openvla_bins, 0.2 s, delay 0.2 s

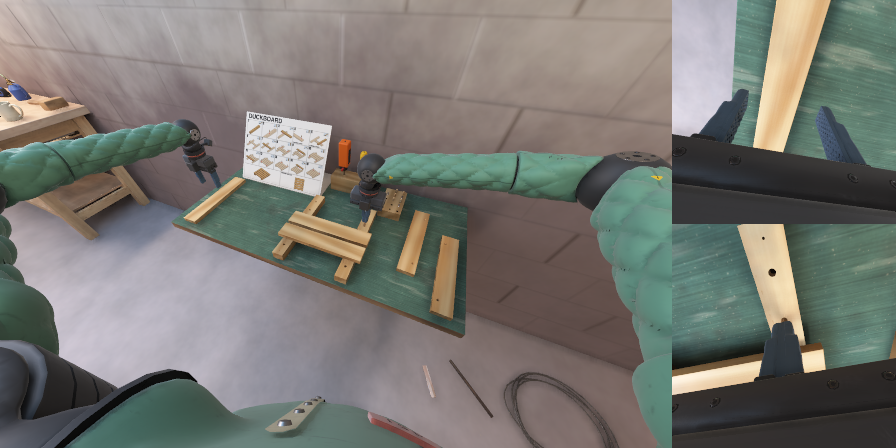R 107 -20 817, 0 69 72, 92 28 -27, 0. L -522 -173 930, 0 69 72, 92 28 -27, 74. Base. Head 11 45. Camera 641, 0 -70 -72

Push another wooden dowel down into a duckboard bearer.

128 134 134 128 128 128 0 128 128 128 128 128 128 170 128 128 128 128 128
